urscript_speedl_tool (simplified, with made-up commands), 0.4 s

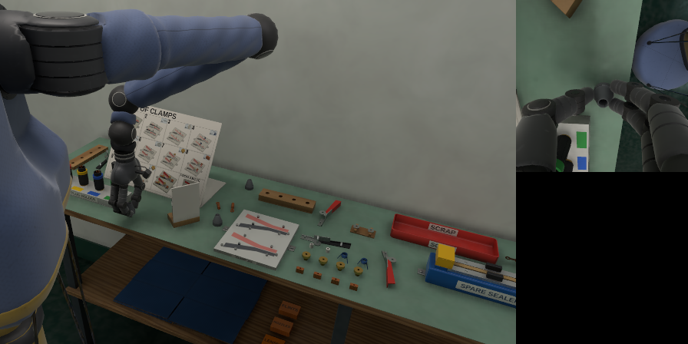R -369 815 1165, 0 100 0, -38 0 -93, 21, tips 0 -23 176, 15 21 178, -15 21 178. Base. Camera 863, 3 49 87, 100 -6 0

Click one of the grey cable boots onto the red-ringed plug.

speedl(in_tool([-0.001, -0.002, -0.026, 0.00, 0.00, 0.00]), a=5)
rq_move(244)
set_thumb([0.000, 0.000, 0.000])
set_index([0.000, 0.000, 0.000])
set_middle([0.000, 0.000, 0.000])
set_base([0.000, 0.000, 0.000])
